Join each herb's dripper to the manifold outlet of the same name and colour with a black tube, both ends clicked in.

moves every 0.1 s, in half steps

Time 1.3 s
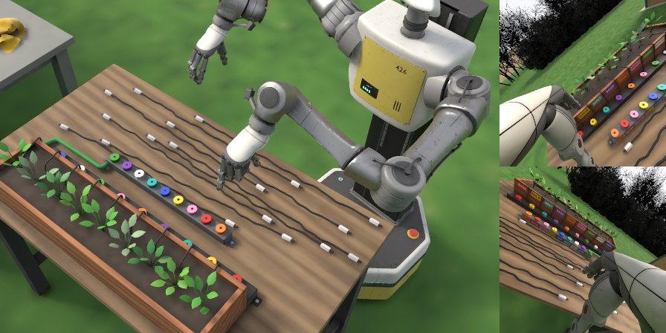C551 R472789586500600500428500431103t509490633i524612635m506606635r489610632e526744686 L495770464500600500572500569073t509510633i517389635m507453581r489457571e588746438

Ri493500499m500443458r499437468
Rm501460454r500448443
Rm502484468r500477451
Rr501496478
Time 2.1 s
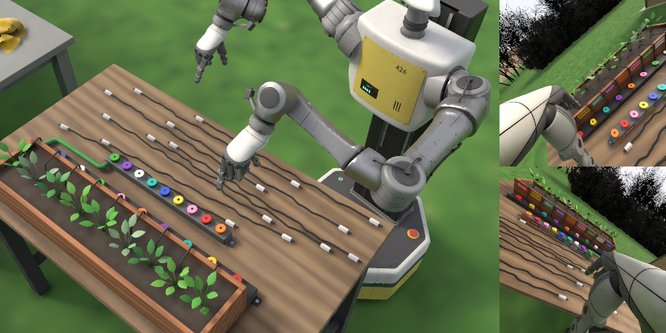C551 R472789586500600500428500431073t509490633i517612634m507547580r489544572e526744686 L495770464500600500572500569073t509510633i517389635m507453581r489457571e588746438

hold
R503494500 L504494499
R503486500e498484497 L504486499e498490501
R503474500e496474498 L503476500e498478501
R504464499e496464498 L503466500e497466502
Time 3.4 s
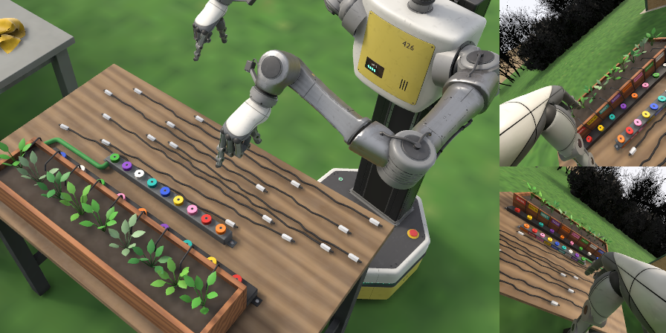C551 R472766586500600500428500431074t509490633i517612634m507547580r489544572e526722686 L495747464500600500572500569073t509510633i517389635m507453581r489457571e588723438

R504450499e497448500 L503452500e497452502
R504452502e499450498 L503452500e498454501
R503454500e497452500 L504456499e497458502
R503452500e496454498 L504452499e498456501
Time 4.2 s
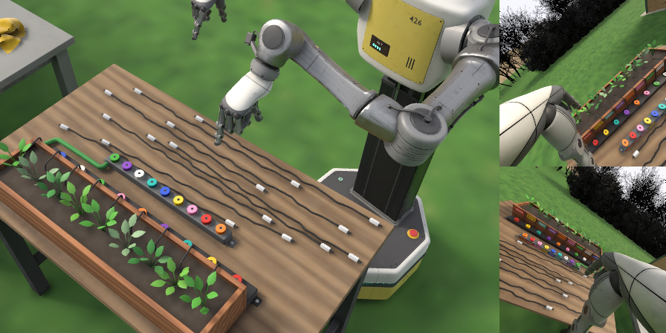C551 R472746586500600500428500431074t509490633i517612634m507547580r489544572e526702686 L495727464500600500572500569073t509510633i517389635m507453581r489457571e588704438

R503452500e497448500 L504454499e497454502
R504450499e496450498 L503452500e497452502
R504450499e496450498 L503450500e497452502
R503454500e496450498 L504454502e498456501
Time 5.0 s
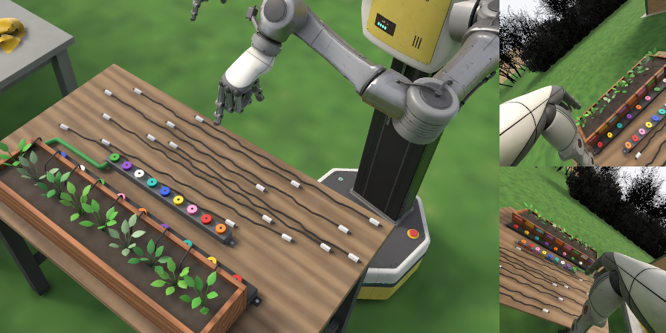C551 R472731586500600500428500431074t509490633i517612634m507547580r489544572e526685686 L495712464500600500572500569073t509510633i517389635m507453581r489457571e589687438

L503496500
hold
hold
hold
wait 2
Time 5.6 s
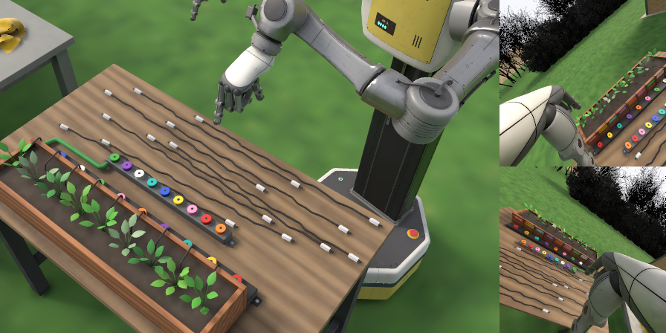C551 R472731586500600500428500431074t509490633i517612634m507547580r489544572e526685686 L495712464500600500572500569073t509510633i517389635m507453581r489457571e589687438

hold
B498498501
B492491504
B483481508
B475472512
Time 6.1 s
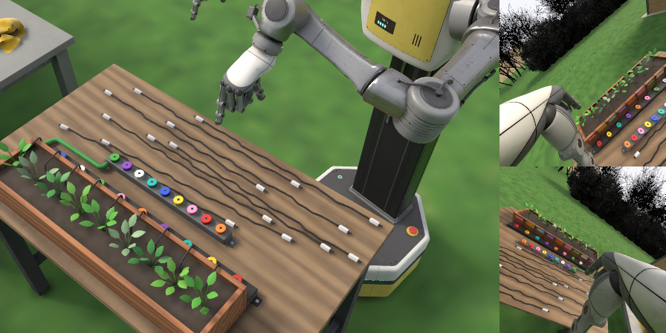C551 R472731588500600500428500430074t509490633i517612634m507547580r489544572e525685690 L496712466500600501572499570073t509510633i517389635m507453581r489457571e590687443

B468465515
B462458517
B458453519
B456450521
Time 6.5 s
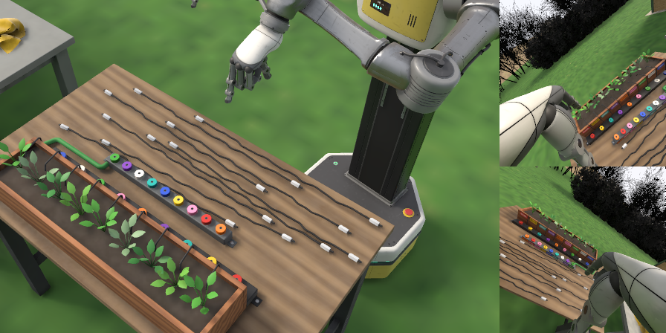C551 R471731605500600500432500427074t509490633i517612634m507547580r489544572e518685708 L501711484500600500568500573073t509510633i517389635m507453581r489457571e595687464

B455450521
B456450521
B458453519
B463458517
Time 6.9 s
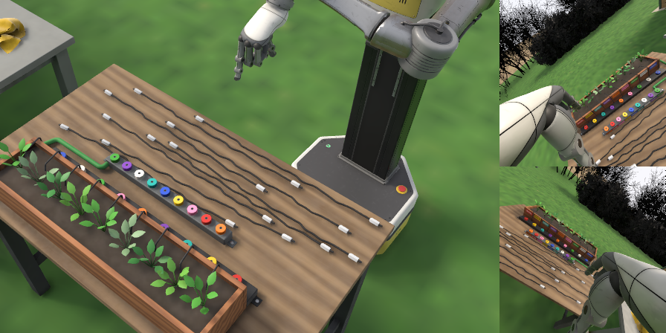C551 R468731623500600500436500423074t509490633i517612634m507547580r489544572e508685728 L505711504500600500564500577073t509510633i517389635m507453581r489457571e600687489

B468465515
B475473512
B483481508
B492491504
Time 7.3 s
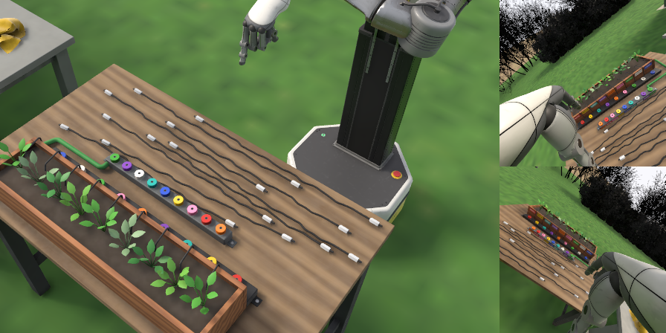C551 R465731634500600500439500421074t509490633i517612634m507547580r489544572e502684739 L507711516500600500561500579073t509510633i517389635m507453581r489457571e603688505

hold
hold
hold
hold
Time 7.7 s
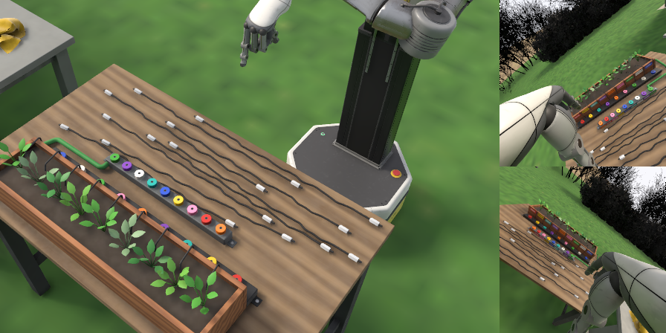C551 R465731632500600500439500420074t509490633i517612634m507547580r489544572e502685740 L507712515500600500561499580073t509510633i517389635m507453581r489457571e603687505

hold
hold
hold
hold
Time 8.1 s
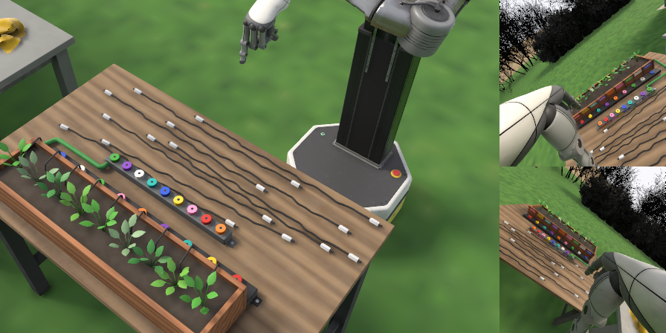C551 R465731634500600500439500421074t509490633i517612634m507547580r489544572e502685741 L507711517500600500561500579073t509510633i517389635m507453581r489457571e603687506

hold
hold
hold
hold
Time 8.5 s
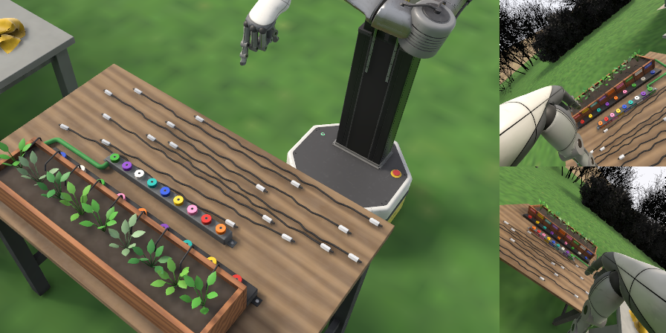C551 R465731633500600500439500421074t509490633i517612634m507547580r489544572e502685740 L507712516500600500561500580073t509510633i517389635m507453581r489457571e603687506

hold
hold
hold
hold
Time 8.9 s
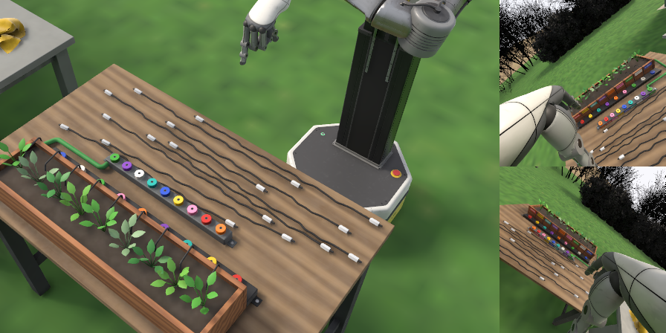C551 R465731633500600500439500421074t509490633i517612634m507547580r489544572e502685740 L507712516500600500561500580073t509510633i517389635m507453581r489457571e603687506

hold
hold
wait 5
Re495510496
hold
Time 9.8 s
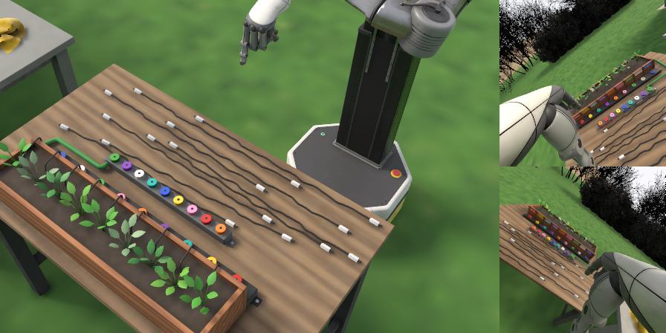C551 R465731633500600500439500421074t509490633i517612634m507547580r489544572e502686740 L507712516500600500561500580073t509510633i517389635m507453581r489457571e603687506

hold
hold
hold
R502504496502502503500t500503501i499495502e497454492 L512510496498500497500t500497501i499501501
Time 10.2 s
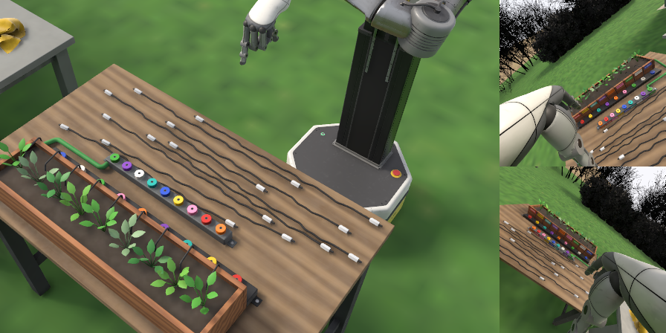C551 R465731633500600500439500421073t509490633i517612634m507547580r489544572e502686740 L507712516501600500561500580073t509510633i517389635m507453581r489457571e603687506

R502518486505500506500t501506501i500490502e491414477 L524526492495500494500t501494501i499505501
R505540469510498510500t502509500i500487501e469422458 L540548483492500489500t502491501i500508501
R507554458512498516500t502510500i500489500e451446436 L554564476489500485500t502490500i500509500
R506562454514500519500t502510500i500491500e440462425 L560576471487500482500t501491500i500510500
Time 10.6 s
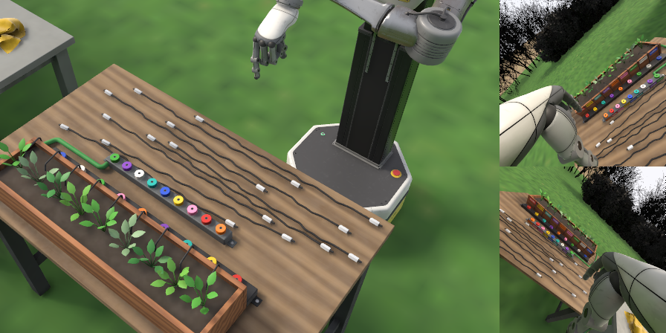C551 R465740627491599507440501420055t511501634i516597636m507547580r489544572e497672733 L516723512509599493560500580056t511499634i516400636m507453581r489457571e607691503

R509568454514500519500t502510500i500491500e436464408 L564582473486502481500t502491500i500510500
R509568454514500519500t502510500i500490500 L566584475485502479500t502491500i500510500
R507566455514500519500t502510500i500490500e439440362 L566582475486500478500t502490500i500510500
R506566454514500519500t502510500i500490500e446434337 L564582473487500479500t502490500i500510500
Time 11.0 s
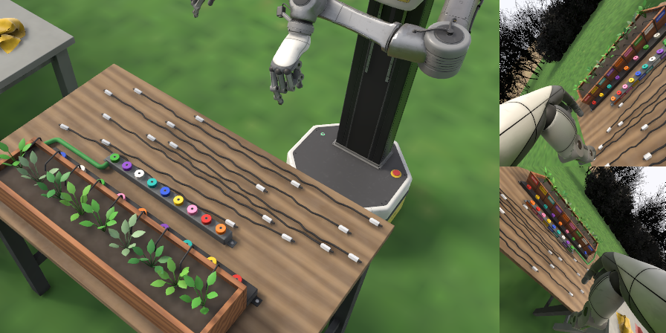C551 R465755618478596518439501421036t513514634i516585636m507547580r489544572e483663710 L529740506523596483561499579038t512487634i516413636m507453581r489457571e615698500

R503564453515498521500t502510500i500490499e457438316 L566584472486500481500t502491500i500511500
R506568454514498519500t501508500i500489499e470460306 L566584472486500481500t501492500i500511500
R507566453514500519500t501507500i500489500e486476297 L566584472486500481500t501493500i500511500
R506554461511500515500t501508500i500496500e502486326 L564582473486500481500t501492500i500506500
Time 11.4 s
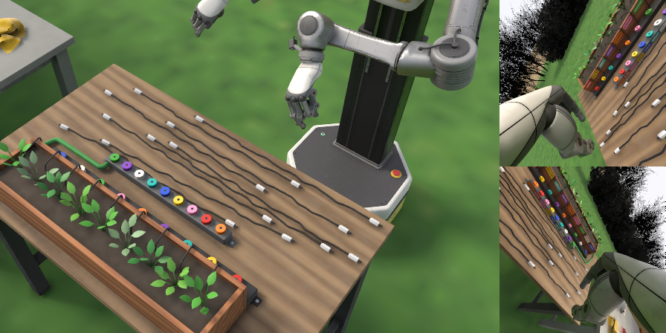C551 R465769608465589528439502420019t514524634i517572635m507547580r489544572e477653671 L543758499536589473561499579021t514477634i516426636m507453581r489457571e622705498

R505526479506498508500t502509500i500496500 L561578475486500481500t501491500i500507500
Rt500504499i500493498r500500499 L539548486t500497499i500507498
R502498506500500500500t502521493i504474491m500500497r500500497 L514514499496500495500t502479493i504526491m500500497r500500498
R502498506t500500501i500500501m500500501r500499500 Lt500499500i500501500m500500499r501500500
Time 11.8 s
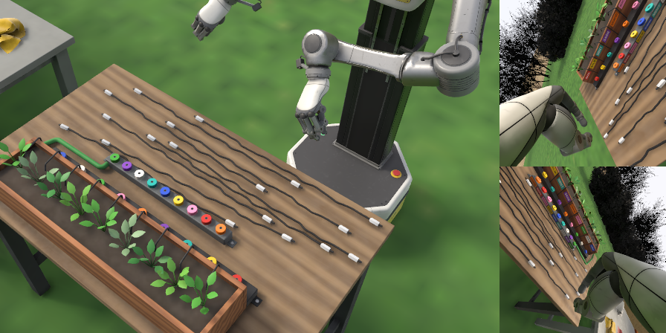C551 R465771607463588530440502420000t517539631i519555631m507547579r489544570e477653659 L550766496543585469561498579000t517462631i519444631m507453579r489457570e625709498

Rt499498502m500500501r500500501 L501498502t500501502m500500501
Rt500508498i501496499m500500499r500500499 Lt499503501i499494502m500500501r500500501
Rt500498501i499504501m499500500r500500501 Lt500501501i499495501m500500501
R506496498m500500501r500500501 L504498499
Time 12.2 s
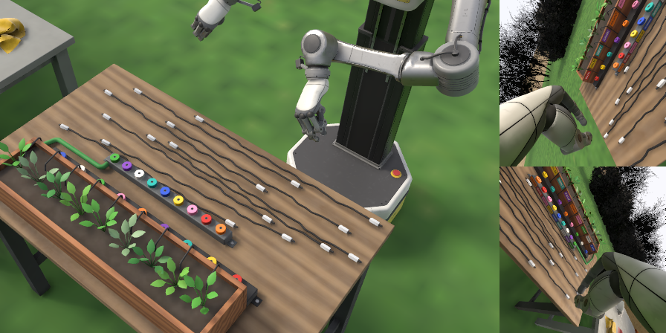C551 R465771607463588530440502420001t517538633i518562634m506547580r489543571e477653659 L549767496543585469561498579007t516467634i517434635m507453580r489457571e625709498

R507494500m500500501 L506498501
hold
Rt500499500
L503498500
hold
R501498502
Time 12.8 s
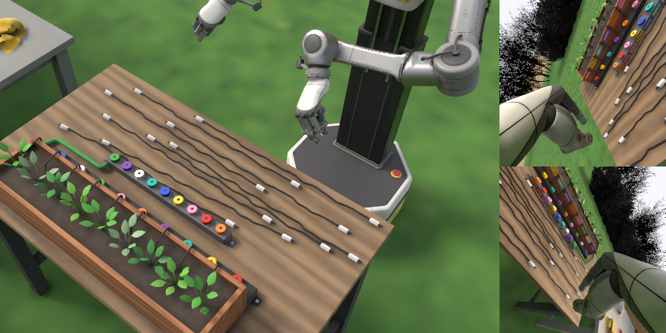C551 R465770607463588530440502420009t516533634i517568636m507547580r489544572e478652659 L550767496543585469561498579009t516467634i517432635m507453581r489457571e626709498

R498494504500500503500
R487486509
R476478515498502507500
R465468523497502510500
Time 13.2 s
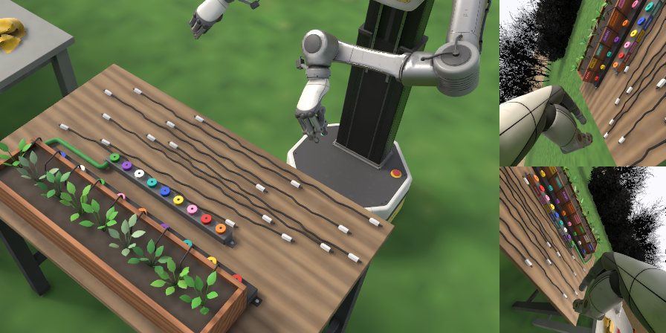C551 R462768608461588529439500420009t516533634i517568636m507547580r489544572e478652663 L550767496543585469561498579009t516467634i517432635m507453581r489457571e625709498

R456462532497502512500e506486545
R449458539498502514500
R447454546497502517500
R446454554497502517500
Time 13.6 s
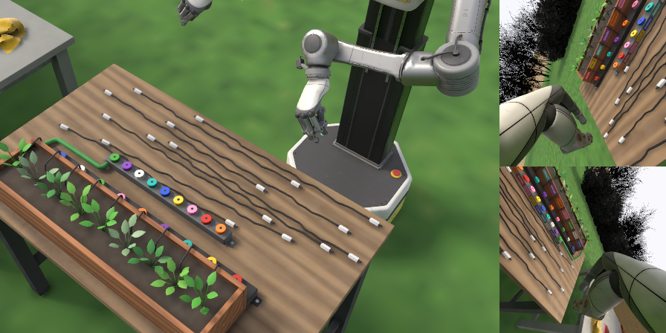C551 R451760616454584528439492421009t516533634i517568636m507547580r489544572e479649677 L550767496543585469561498579009t516467634i517432635m507453581r489457571e626709498

R447456563496502518500e511508593
R451462568496502518500e513518597
R461472568496502515500e516532600
R469486567495502514500e517550601
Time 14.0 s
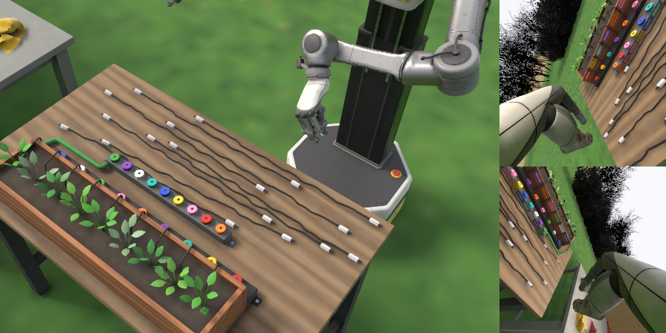C551 R440752629445579526439483422009t516533634i517568636m507547580r489544572e482654700 L550767496543585469561498579009t516467634i517432635m507453581r489457571e626709498

R482500560494502512500
R494514549494500512500e515584593
R508530534493496508500e518602579
R521544512492492506500e516620570
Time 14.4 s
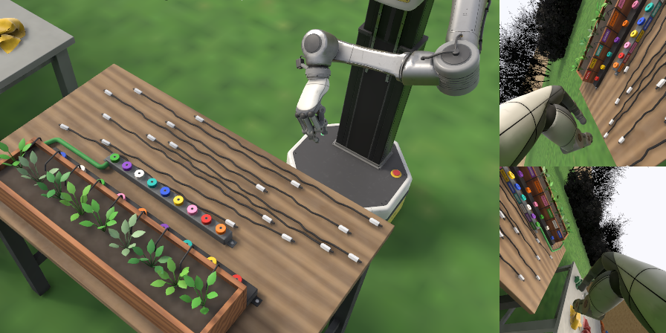C551 R438756638439576522441475423009t516533634i517568636m507547580r489544572e486671719 L550767496543585469561498579009t516467634i517432635m507453581r489457571e626709498

R535556490492490503500e515646558
R543566464491490501500e508664529
R543574444491492501500e504670499
R537580431496498501500e495664466
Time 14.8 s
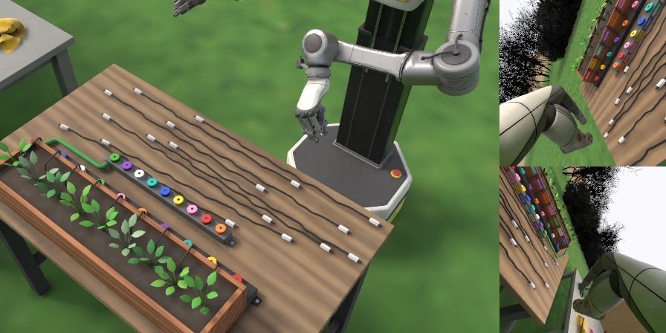C551 R445770632437576514446469421009t516533634i517568636m507547580r489544572e488703726 L550767496543585469561498579009t516467634i517432635m507453581r489457571e626710498

R529584427500504497500e490648438
R519588427506510495500e483628416
R515586429514514495500e479608399
R517578428521514495500e475588387
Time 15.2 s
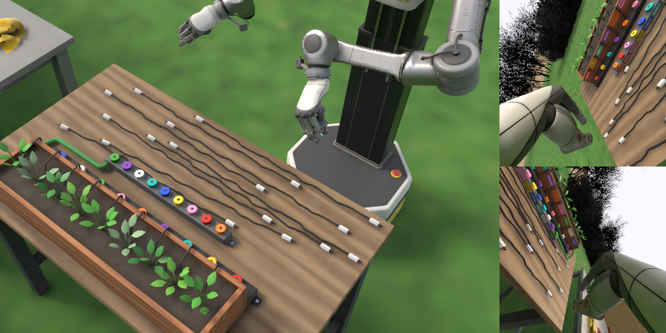C551 R449788617439576521441474424009t516533634i517568636m507547580r489544572e485731710 L550767496543585469561498579009t516467634i517432635m507453581r489457571e626709498

R522566425524510495500e476570379
R527552421526508498500e477556373
R533538419527504500500e480542371
R534522418527502503500e485528370
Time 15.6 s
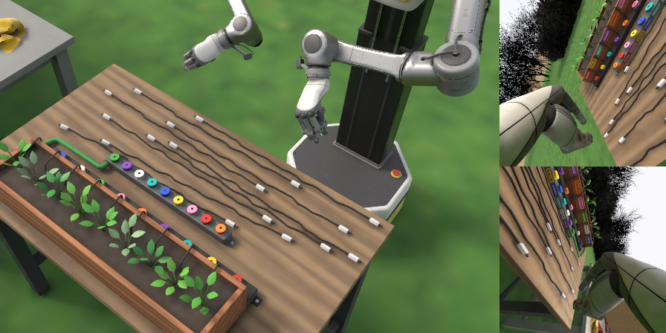C551 R454800602442572539436489424009t516533634i517568636m507547580r489544572e481744685 L550767496543585469561498579009t516467634i517432635m507453581r489457571e626709498

R536508420525500507500e489516372
R532498425524498510500e493508381
R529490432523496511500e496500389
R527484438520496510500e499494400
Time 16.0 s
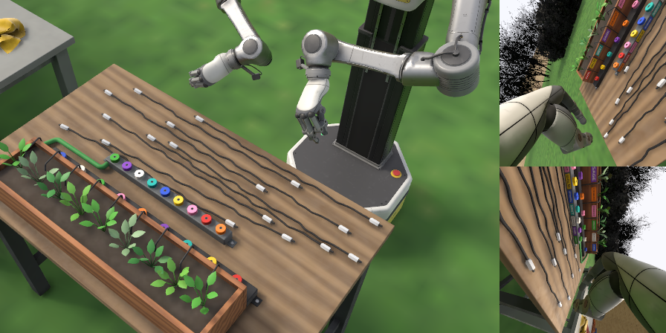C551 R460800586437560550437499422009t516533634i517568636m507547580r489544572e479746660 L550767496543585469561498579009t516467634i517432635m507453581r489457571e626709498

R526480447518498511500e502490412
R523478454515498511500e503490423
R519478461513498511500e504488438
R514482472509498509500e503490453
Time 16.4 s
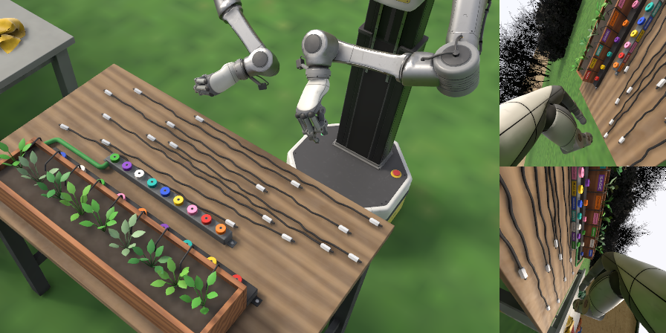C551 R464796576432548555438503421009t516533634i517568636m507547580r489544572e479744644 L550767496543585469561498579009t516467634i517432635m507453581r489457571e626709498

R510486483506498505500e504492468
R506492491e503496480
R503494498501500502500
hold
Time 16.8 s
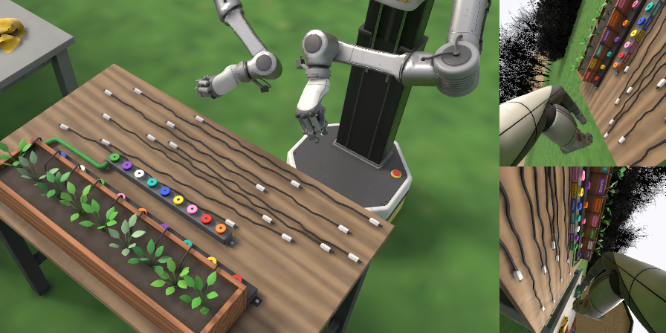C551 R465794573430544556439504421009t516533634i517568636m507547580r489544572e480742640 L550767496543585469561498579009t516467634i517432635m507453581r489457571e626709498

hold
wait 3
R501500504
hold
hold
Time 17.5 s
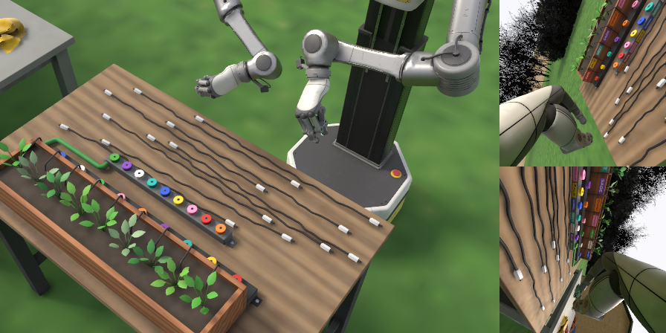C551 R465794574430544556439504421009t516533634i517568636m507547580r489544572e480743641 L550767496543585469561498579009t516467634i517432635m507453581r489457571e626709498

hold
R501502502 L510510497499500498500
R501510502 L521524492495500494500
R503522500 L538546485492500489500
R503530500 L549564479489502485500e516522501
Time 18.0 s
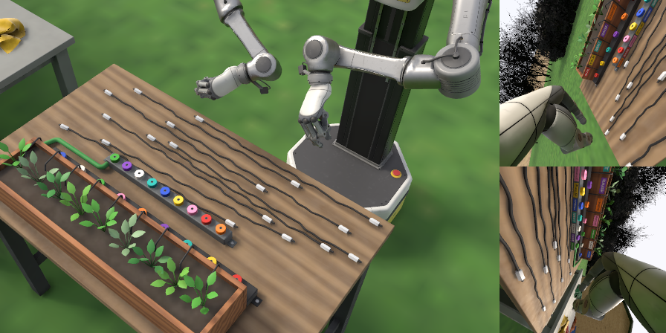C551 R465797574430544556439504421009t516533634i517568636m507547580r489544572e480744641 L554772494546582466561498579009t516467634i517432635m507453581r489457571e627712498

R502534503 L558578475487502482500e517528503
R503536500 L560580474487500482500e514532505
R501538502 L561582475487500482500e515538507
R501538502 L561582475487500482500e511540509
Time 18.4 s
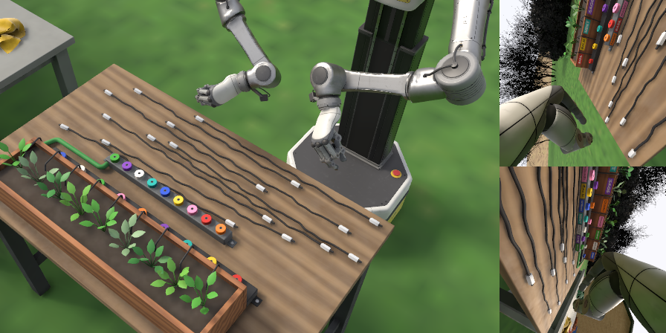C551 R465805574430544556439504421009t516533634i517568636m507547580r489544572e483747640 L566788488556572459561497579009t516467634i517432635m507453581r489457571e631718499

R502538503 L563582474486502481500e510540510
R503538500 L563582474486502481500e507542512
R501538502 L563584474486500481500e505544516
R501536502 L560582474485500483500e501546519
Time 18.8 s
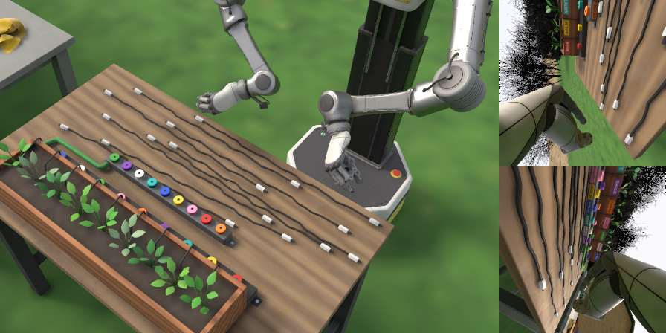C551 R465813574430544556439504421009t516533634i517568636m507547580r489544572e486751639 L579805482565559452561497579009t516467634i517432635m507453581r489457571e633727501

R501536502 L558578475485502483500
R502534503 L554572478488502484500
R502526503 L543556484491500487500
R501516502 L529536489494500492500
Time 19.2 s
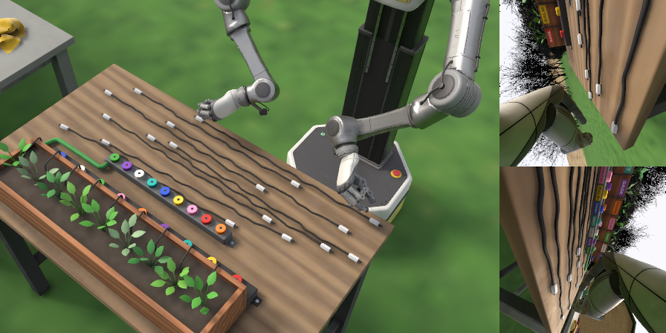C551 R465821574430544556439504421009t516533634i517568636m507547580r489544572e489754638 L590820477571546447561497579009t516467634i517432635m507453581r489457571e634736505

L514516495
hold
L501498502
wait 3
L500496503
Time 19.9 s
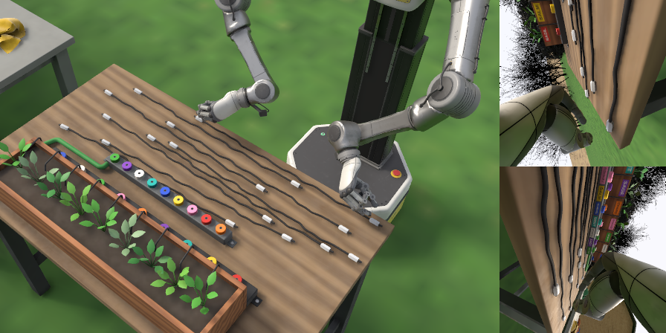C551 R465821574430544556439504421009t516533634i517568636m507547580r489544572e489754638 L592822476572545447561496579009t516467634i517432635m507453581r489457571e634737506

L499496506
hold
hold
hold
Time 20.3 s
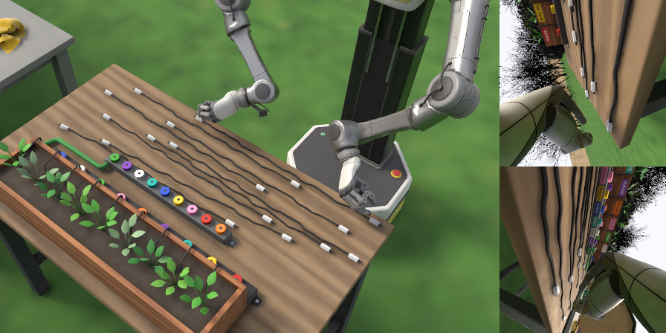C551 R465821574430544556439504421009t516533634i517568636m507547580r489544572e489754638 L591822476572545447561496579009t516467634i517432635m507453581r489457571e634737506

R495532511 L517530493
R487562519497502500500e518520497 L529560486e500530517
R490562517 L526560488
R496542508 L511540495
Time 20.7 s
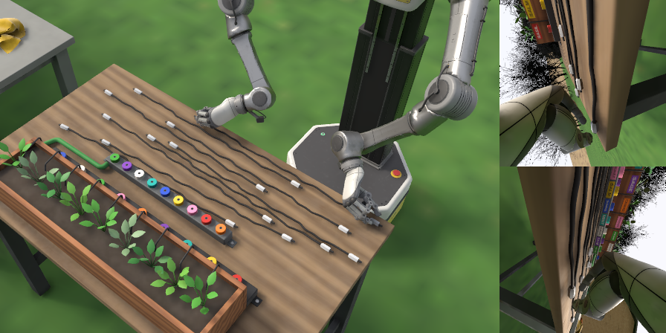C551 R463832576431545556438503422009t516533634i517568636m507547580r489544572e492757638 L595832474572544447561496579009t516467634i517432635m507453581r489457571e634742509

R500530503 L503528500
R500520500 L501522502500502500500
R502512499 L501512502
L501504502
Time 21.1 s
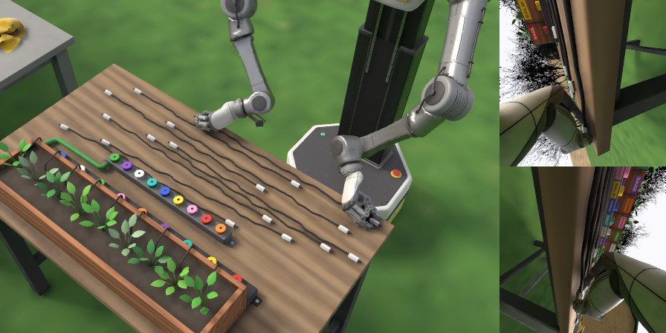C551 R462835576431545556438502422008t516533634i516567636m507547580r489544572e494760637 L595836474572544446561497579009t516467634i516432635m507453581r489457571e633745511

Ri500502500
L500502500
Rt500502500i500498500 Lt500498500i500502500
Rt501505500i501495500 Lt501494500i501504500
Rt501505500 Li501505500
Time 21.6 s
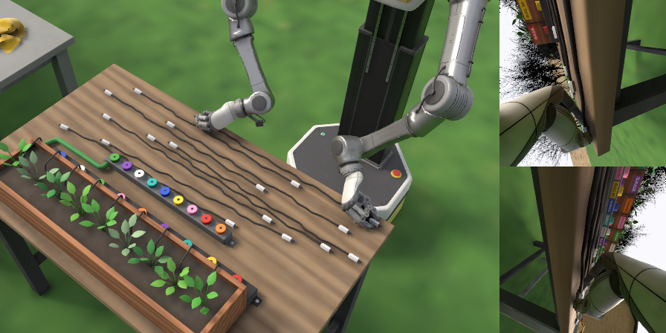C551 R462835576430545556438502421006t516534634i516567636m507547580r489544572e494760637 L595836474572544446561497579006t516465634i516433636m507453581r489457571e633746511

Rt501505500i501493500 Lt501495500i501505500
Rt500505499i501493498 Lt500496499i501505499m500500499
Rt501516495i503481494m500500497r500500497 Lt502485495i503515495m500500497r500500498
Rt503527490i505471488 Lt503475490i505525489m500500496r500500497
